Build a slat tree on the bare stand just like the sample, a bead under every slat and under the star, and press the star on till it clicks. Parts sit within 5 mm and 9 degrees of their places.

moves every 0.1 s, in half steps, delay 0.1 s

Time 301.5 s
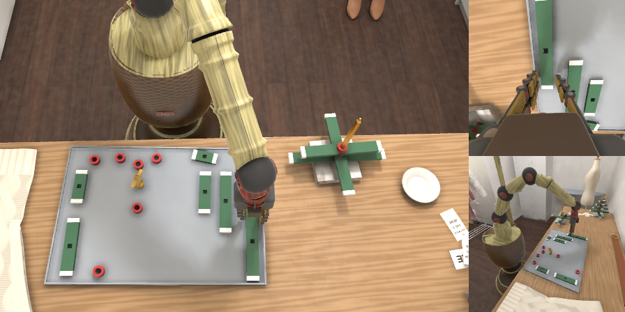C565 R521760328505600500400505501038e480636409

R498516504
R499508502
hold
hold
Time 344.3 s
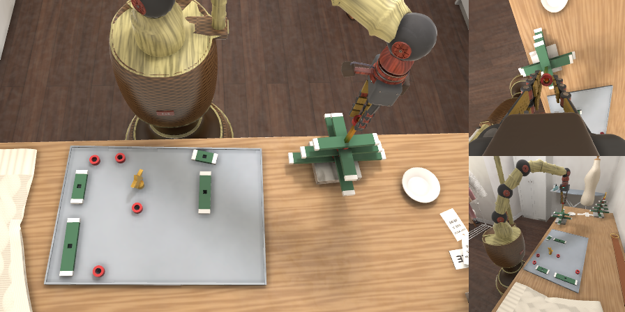C565 R583710372499600500485500401025e501625437

R499550502
R499564502
R498570504
R497560503
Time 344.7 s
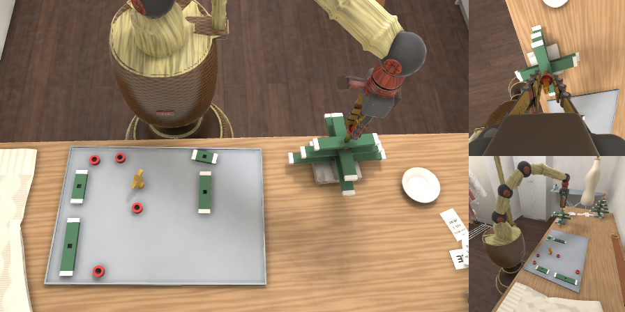C565 R583723372499600500485500401025e503628435

R497544503
R497528503
R497520503
R499510502
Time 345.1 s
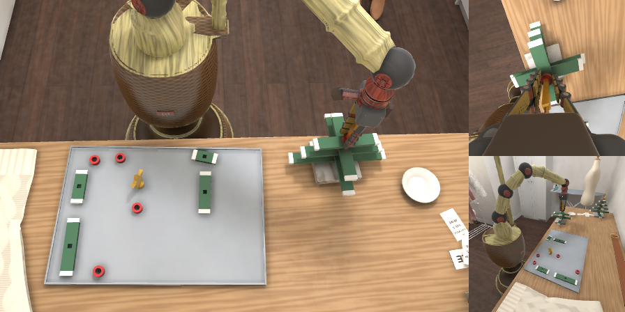C565 R583731372499600500485500401025e504630434

hold
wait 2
R497496503500500500518
hold
hold
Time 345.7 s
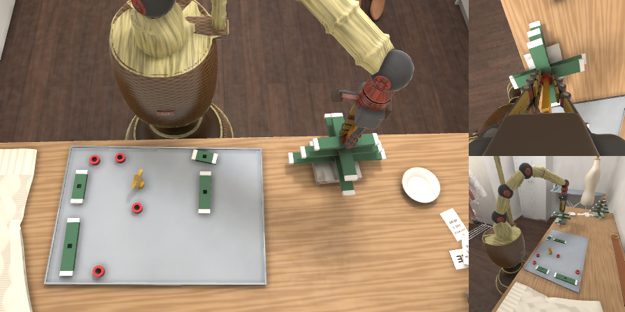C565 R583732372499600500485500401025e504630434

hold
hold
hold
hold
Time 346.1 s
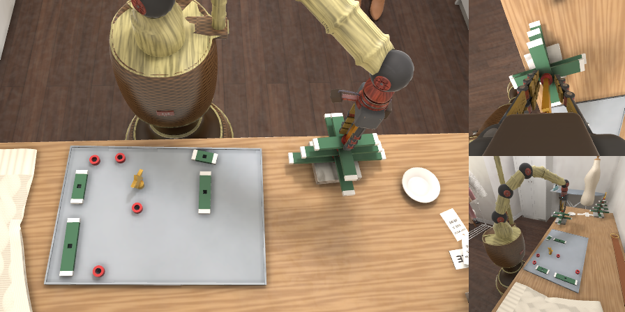C565 R583732372499600500485500401043e504630434

hold
R497492503
R490482502
R479470504
R454466506
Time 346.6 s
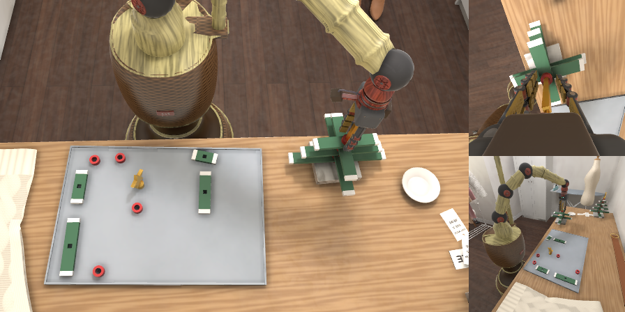C565 R582730372499600500485500401043e502628435

R428470505
R404482494
R393492481500502500500
R389506470500508500500
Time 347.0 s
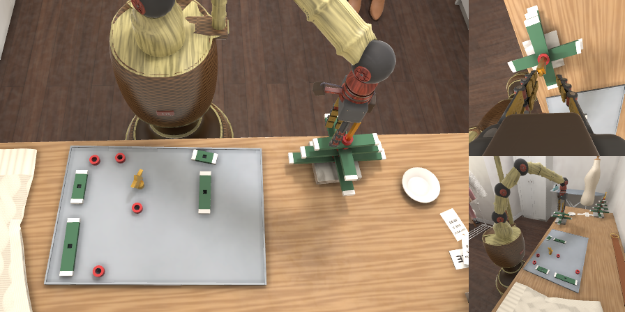C565 R566726372500600500485500401043e490621439

R392512463500514500500
R393514461499520502500
R393514461501526503500
R393514461499530502500
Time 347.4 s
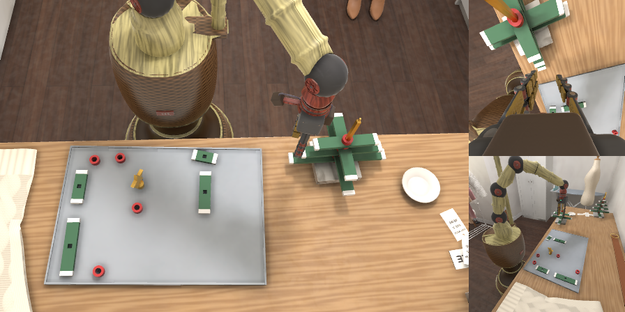C565 R544729364500600500474500404043e480618438

R391514460499532502500
R391514460499532502500
R391514460500532500500
R393514461499532502500
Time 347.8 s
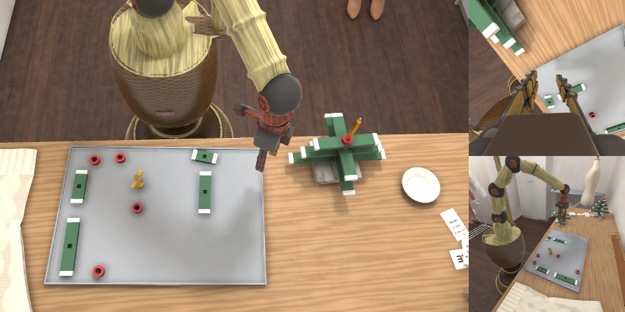C565 R522733355500600500452500412043e472617436

R393514461499532502500
R391514460499530502500
R391516460499530502500
R391516460499532502500
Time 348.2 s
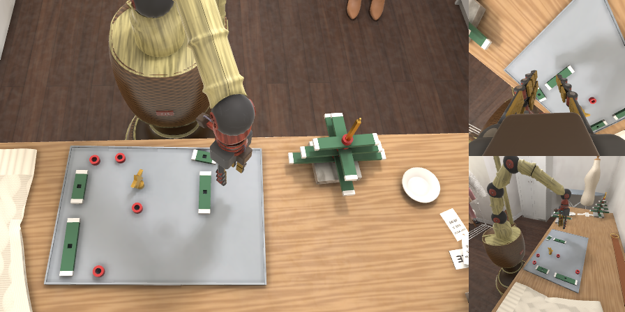C565 R499736346501600501434501425043e465618432

R393514459499532502500
R393512459497532501500
R391514460497532501500
R391516460499532502500
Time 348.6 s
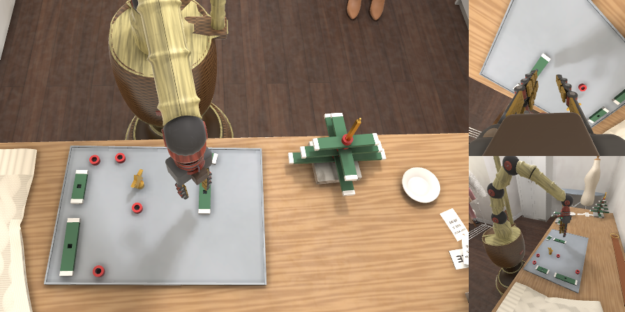C565 R477740337501600500418501442043e458620427

R391516460499532502500
R393514459499530502500
R393514461499532502500
R391514460499532502500
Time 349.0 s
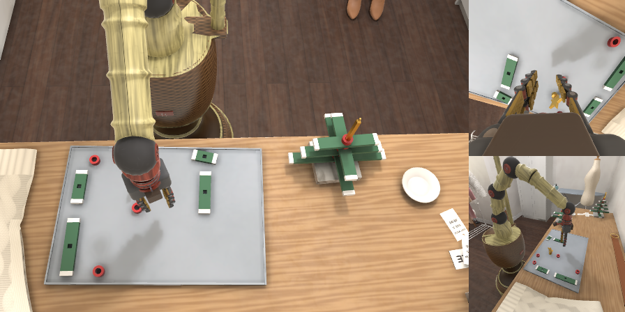C565 R455744329501600501407501462043e450624419

R391514460499532502500
R391514460497530501500
R393518461497528503500
R393518461498524504500
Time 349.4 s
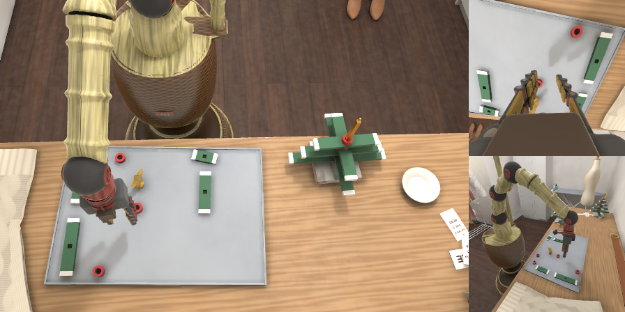C565 R432748320501600500401501484043e440629411

R394518462499518502500
R400518464499512502500
R411516469499508502500
R432512476
